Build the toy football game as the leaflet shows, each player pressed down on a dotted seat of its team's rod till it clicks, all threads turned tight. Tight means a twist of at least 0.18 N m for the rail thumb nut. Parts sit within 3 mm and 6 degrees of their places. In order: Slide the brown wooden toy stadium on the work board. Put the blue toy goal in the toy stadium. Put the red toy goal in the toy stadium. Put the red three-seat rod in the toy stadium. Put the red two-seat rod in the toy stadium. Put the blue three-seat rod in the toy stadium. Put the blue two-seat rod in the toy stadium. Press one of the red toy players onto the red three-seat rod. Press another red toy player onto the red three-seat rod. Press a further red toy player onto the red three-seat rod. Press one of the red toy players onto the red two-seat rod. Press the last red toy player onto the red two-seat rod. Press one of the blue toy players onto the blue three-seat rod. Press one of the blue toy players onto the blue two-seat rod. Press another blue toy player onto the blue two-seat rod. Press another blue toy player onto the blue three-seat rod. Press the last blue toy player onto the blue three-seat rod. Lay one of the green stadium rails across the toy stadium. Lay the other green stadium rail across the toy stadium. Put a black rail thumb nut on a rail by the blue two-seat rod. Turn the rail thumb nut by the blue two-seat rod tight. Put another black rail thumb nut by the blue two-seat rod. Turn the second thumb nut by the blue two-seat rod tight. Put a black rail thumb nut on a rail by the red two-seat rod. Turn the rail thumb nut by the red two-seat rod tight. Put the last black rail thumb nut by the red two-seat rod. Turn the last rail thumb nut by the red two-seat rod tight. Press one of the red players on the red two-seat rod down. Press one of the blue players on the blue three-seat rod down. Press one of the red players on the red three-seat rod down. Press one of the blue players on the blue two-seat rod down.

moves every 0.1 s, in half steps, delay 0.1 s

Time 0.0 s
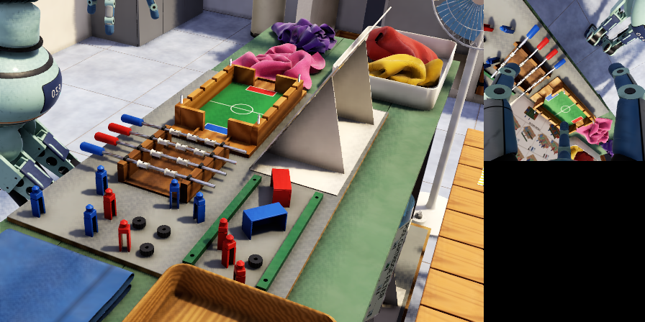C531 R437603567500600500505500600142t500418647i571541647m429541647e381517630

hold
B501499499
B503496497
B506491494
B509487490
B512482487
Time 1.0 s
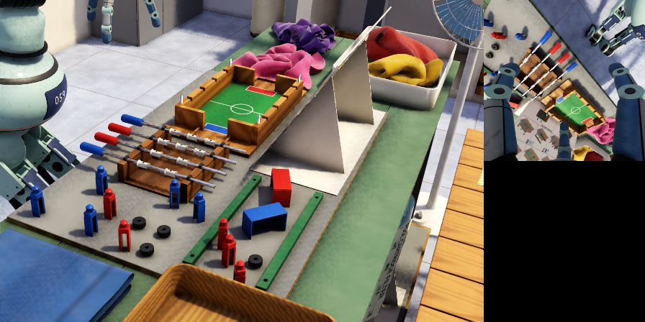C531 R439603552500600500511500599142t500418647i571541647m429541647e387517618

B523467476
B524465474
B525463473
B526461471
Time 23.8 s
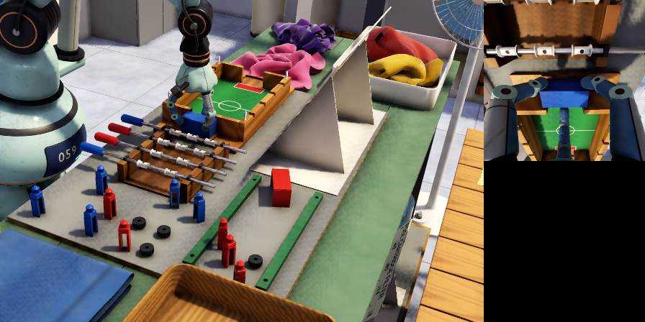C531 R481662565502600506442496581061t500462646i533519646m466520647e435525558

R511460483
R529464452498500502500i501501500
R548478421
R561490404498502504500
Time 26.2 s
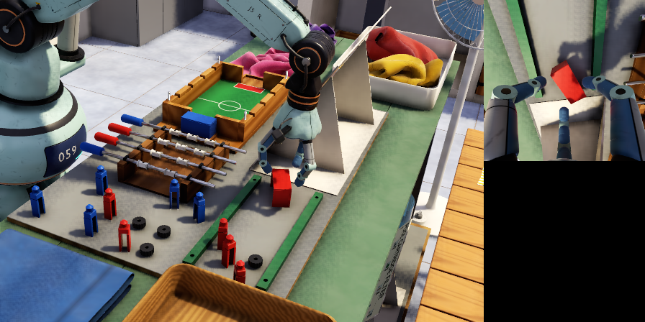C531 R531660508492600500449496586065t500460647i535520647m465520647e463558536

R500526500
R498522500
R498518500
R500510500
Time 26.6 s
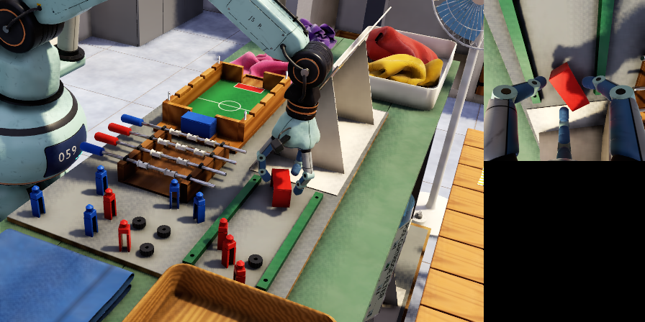C531 R531665508492600500449496586065t500460647i535520647m465520647e465560535

hold
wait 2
Rt500506500i496497500m505498500
hold
Rt500506500i496497500m505498500
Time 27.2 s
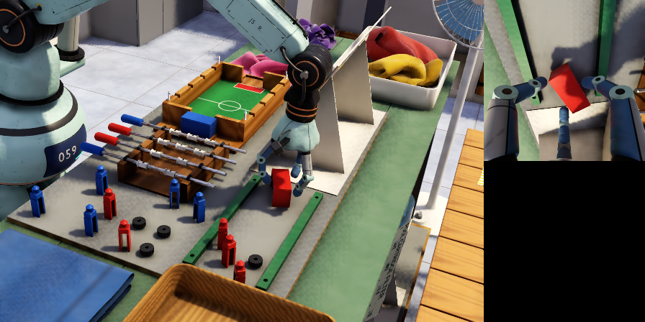C531 R531666508492600500449496586060t500463647i533519647m467519647e465560535

Rt500506500i496498500m505497500
Ri496498500m505497500
Rt500502500i499500500m501499500
Rt500504498i494497498m504498498
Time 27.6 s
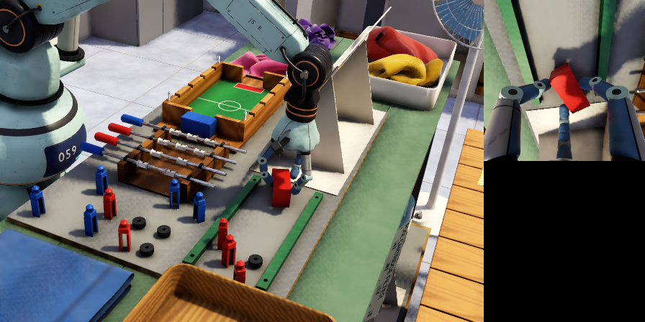C531 R531666508492600500449496586050t500468647i530517647m472516647e465560535

Ri494496498m505498498
Rt500505498i492495498m506498498
hold
Ri493495498m505499499
Ri494495498
Rm505500499
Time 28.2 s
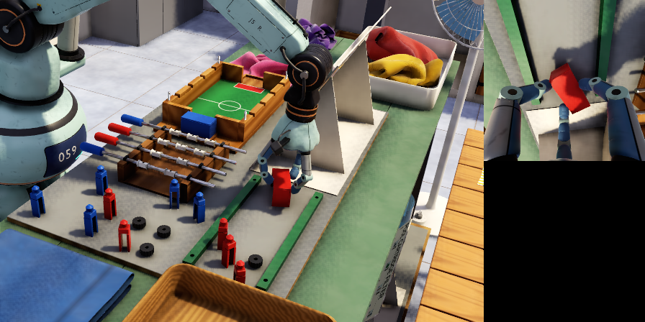C531 R531666508492600500449496586047t500470646i529517647m473515646e465560535

R500496500
R500488500
R500482500t500504499i493496498m504498499
R500482500
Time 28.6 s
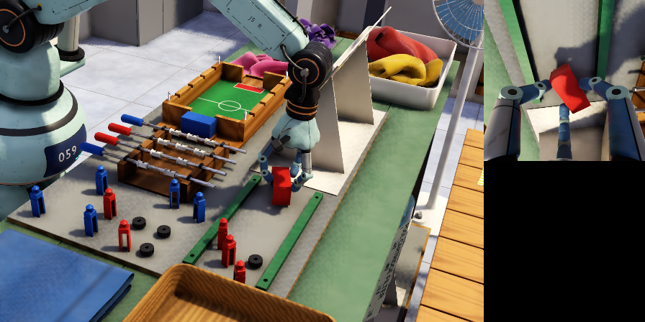C531 R531664508492600500449496586047t500470646i530517647m474515646e465560535

R500488500
hold
hold
hold
R498468498
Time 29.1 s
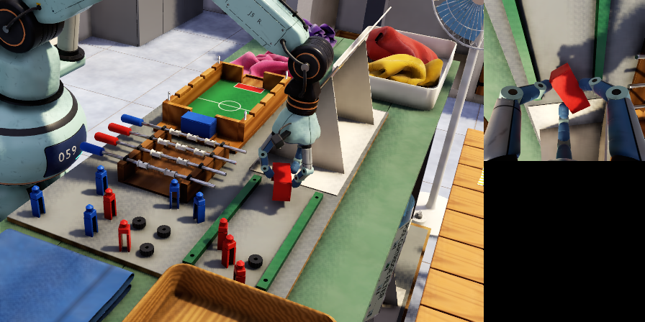C531 R531662508492600500449496586046t500470646i530517647m474514646e464559536

R496432496
R493404485
R484394471m505500499
R469414454500496500500
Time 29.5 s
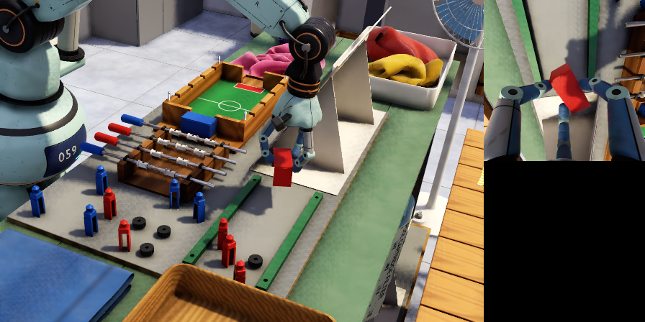C531 R530646506493600500449497586046t500471646i529517647m474514646e458551536

R457446455500490500500
R465476518500484502500
R480494591500480502500
R491500628500476502500
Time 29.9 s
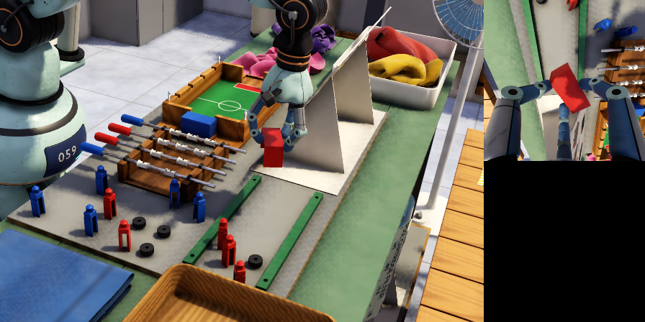C531 R523636501493600499444497583046t500471646i530517647m474514646e453544536

R495500630500474500500i494495498m505501499
R497500628502472500500
R499500628502470502500
R501500630502468502500i493496498m503498499
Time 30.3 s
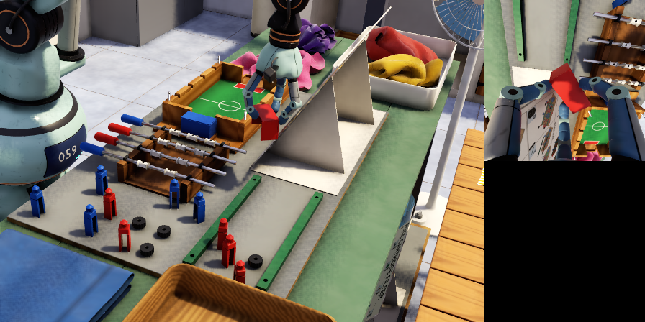C531 R522636533493600497427497568046t500471646i530517647m475515646e449536551

R501500632502468500500
R501500630502466500500
R501500628502466500500
R501500626502466500500
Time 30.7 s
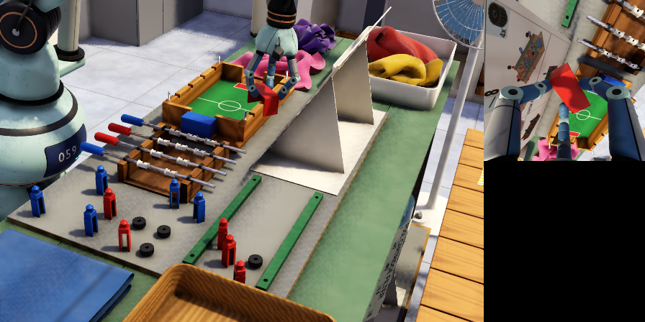C531 R522636561493600496412496547046t500471646i530517646m474514646e448534562

R501500628502466500500
R501500630502466502500
R503500629502468502500
R503500629504470500500
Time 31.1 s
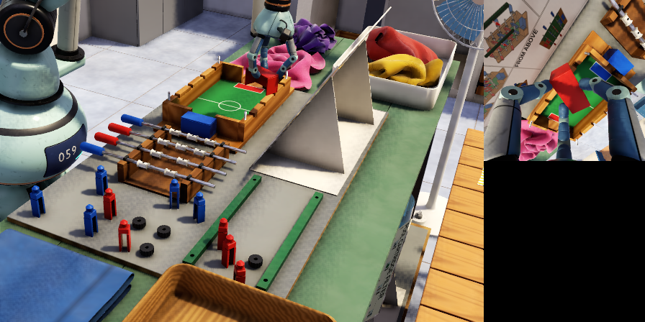C531 R522636586494600494404495526046t500471646i530517646m474514646e450536570

R501500630504470500500
R501500628502472500500
R503502627502474500500t500504499m505500499
R501506626502476500500
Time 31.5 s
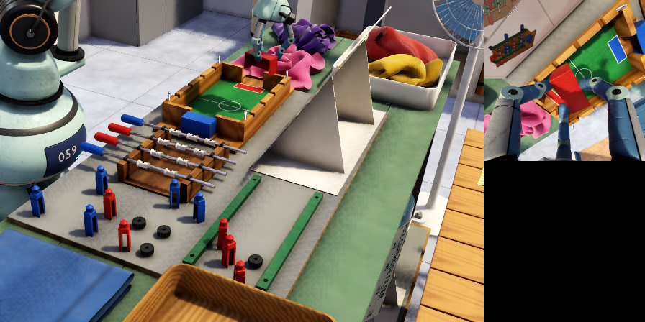C531 R522636614494600494400495504046t500471646i530517646m474514646e453541583

R502512618500480500500
R501518598500486500500
R501522574502492500500
R500524556502496500500
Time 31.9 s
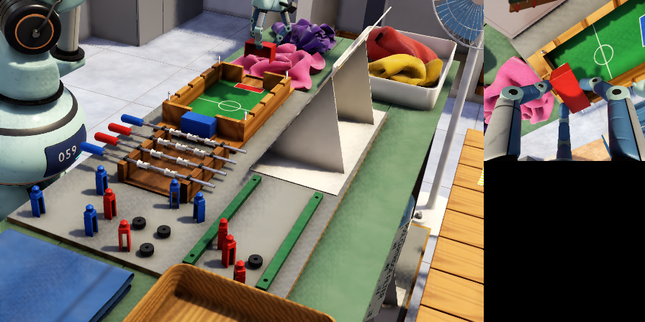C531 R523639639495600492401494489046t500471646i530517646m475514646e456551597

R501526548
R501532540
R501540536
R502544528
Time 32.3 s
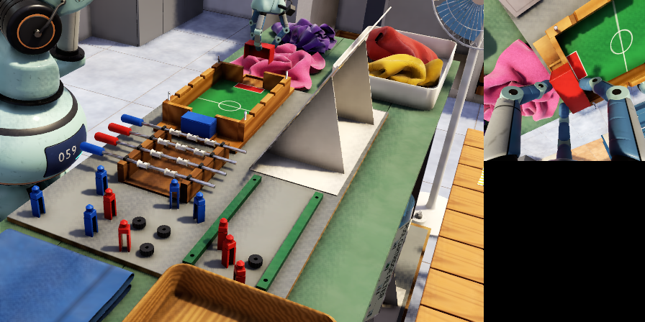C531 R523645650495600493401494487046t500471646i530517646m475514646e458558604

R501548518
R501548510
R500546504
R500526502
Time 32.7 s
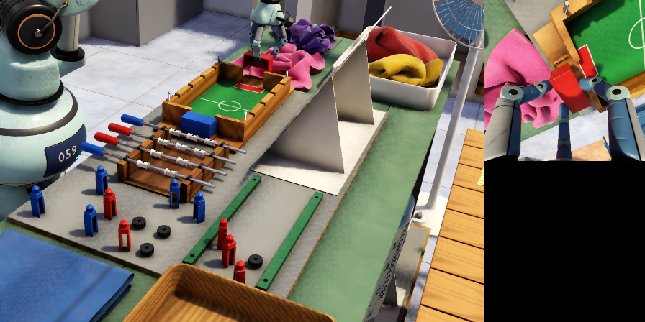C531 R523655654495600493401494487046t500471646i530517646m475514646e460565608

R500508500
hold
Ri494494498
hold
R498500496502500498500
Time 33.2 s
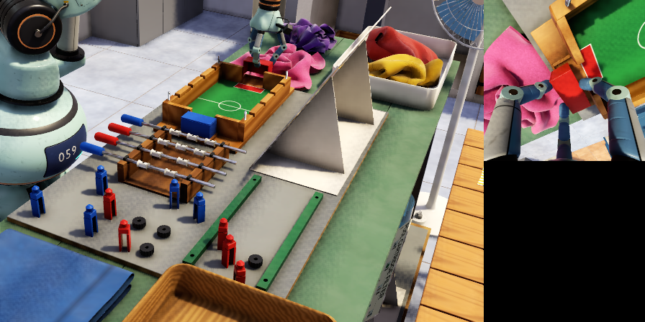C531 R523658655495600493401494487046t500471646i530517646m475514646e461566609

R497502490i492496498m503499499
R497502488
R499500490
R498500494500502498500
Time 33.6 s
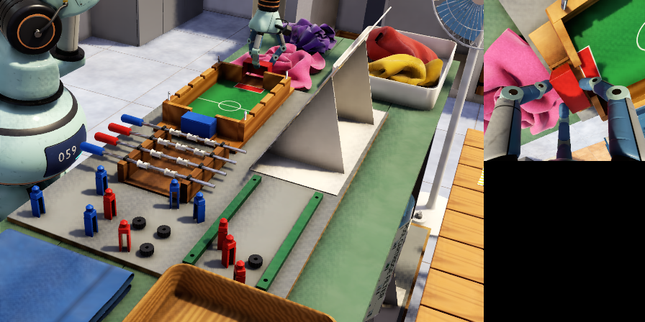C531 R522659653496600494401495487046t500471646i530517646m474514646e461564607

R498502498
R498508500
R500512500
R502512500
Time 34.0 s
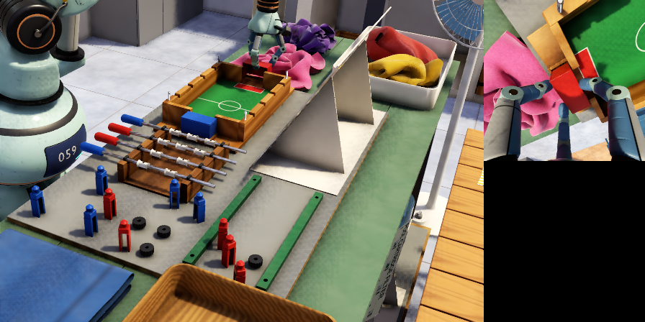C531 R522660652497600494401496488046t500471646i530517646m474514646e461564607

R500512500
R500512500
R500510500
R500506500
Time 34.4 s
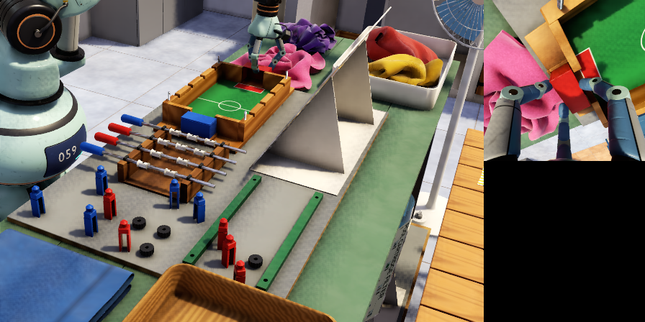C531 R522662652497600494401496488046t500471646i530517646m474514646e461565607

Ri494495498m504500499
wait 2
Rt500502500i497497500m502500500
Rt500499500i499500500m500500501
Rt500498500i502501500m498501500
Rt500496500i503502500m496502500
Rt500492500i506503500m493505500
Rt500492500m494505500
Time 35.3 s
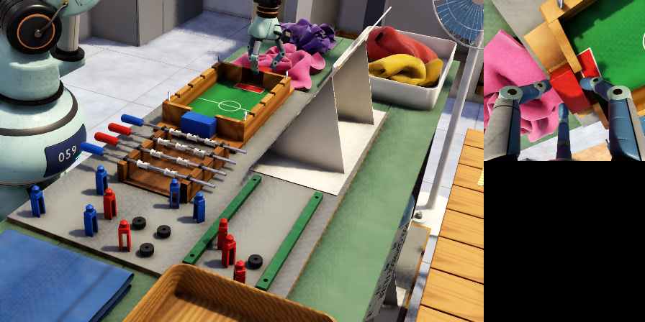C531 R522663652497600494401496488050t500469646i532518647m473514646e461565607

Rt500495500i501500500
Rm498502500
Ri498499500
hold
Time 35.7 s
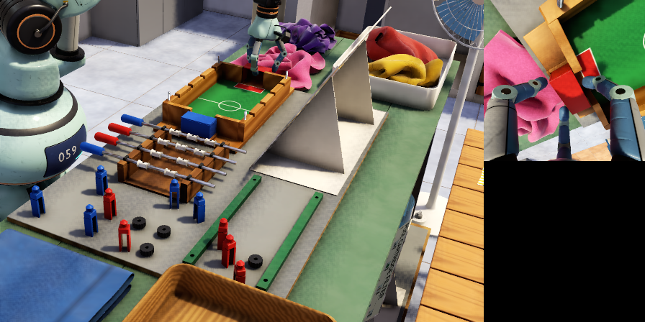C531 R522663652497600494401496488062t500462646i534520647m467519646e461565607

R500492500
R500480500
R500470500
R500468500
R500478500
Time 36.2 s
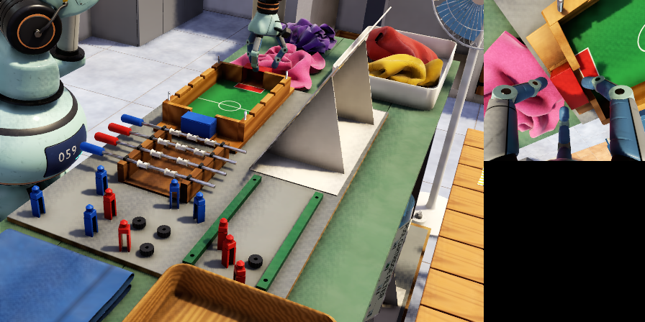C531 R522658652497600494401496488061t500462646i534519647m467519646e460562606

R500490500
hold
hold
R488492473500508500500t500505500i495497500m505498500
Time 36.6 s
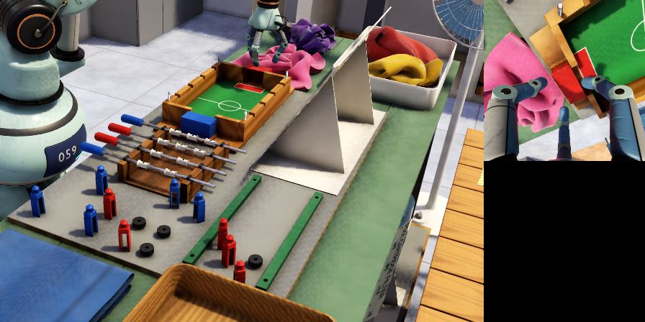C531 R522656652497600494401496488061t500462646i534519647m467519646e460562606

R476484442500518500500t500511500i490494500m510495500
R464484411500532500500t500505501i496498500m504498501
R457492393500546500500t500505499i493496498m506496499
R452496380502556500500t500504500i496498500m503498500
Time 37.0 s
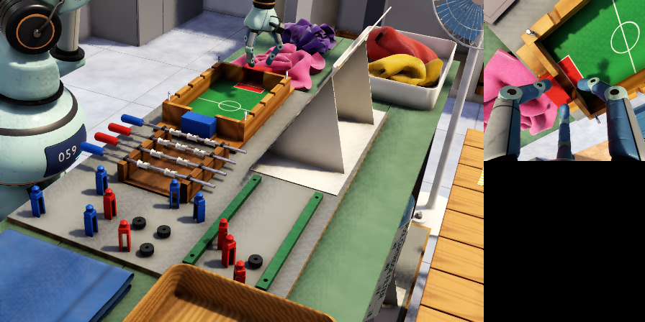C531 R518654641496600495400496502046t500469647i527516647m473516646e457552599

R449498376502564500500t500506498i493496498m506496498
R449498376500568500500t500511497i487493495m513493495
R449500376498574500500t500502499i497498499m503499499
R450500378498576498500t500506499i493496498m507496498
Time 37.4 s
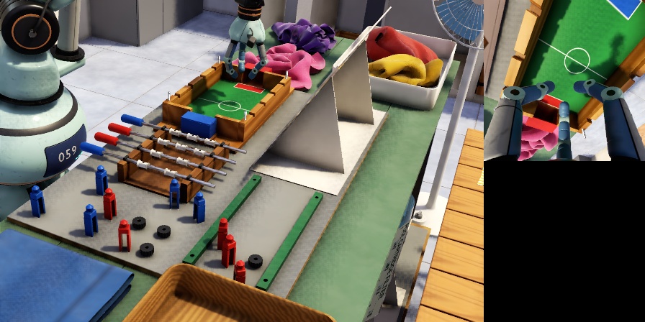C531 R507653615496600499411497546031t500476645i520511644m479512644e449537582

R450500378500578498500t500495503i507504504m494503504
R451500376500580498500t500495502m494503503
R450500378498578500500
R450500378496574500500
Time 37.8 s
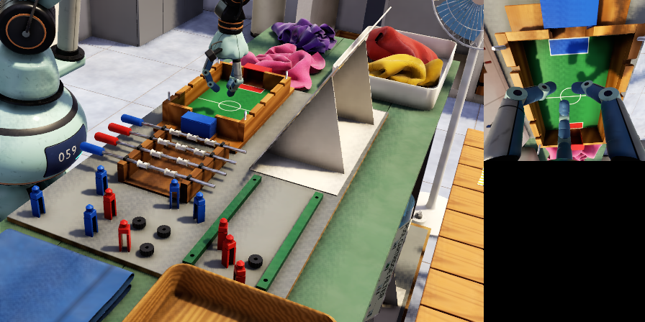C531 R496653588498600501452498588032t500475646i520512646m479512646e440528568

R450502378496572500500
R450502378498568500500
R452502378498562500500
R454504382496554500500
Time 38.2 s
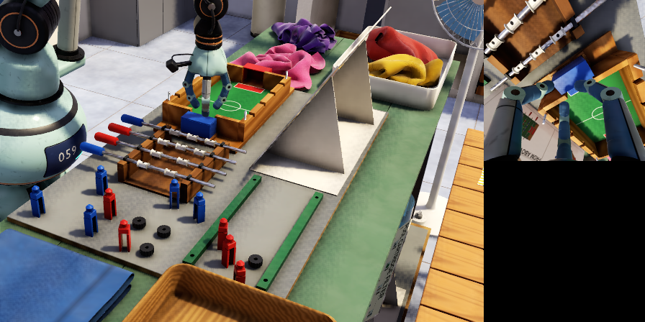C531 R485653562499600502504498600038t500473646i523513647m477513647e430523558

R456506389496546500500
R468514418496532502500
R480520446498518502500
R492516473
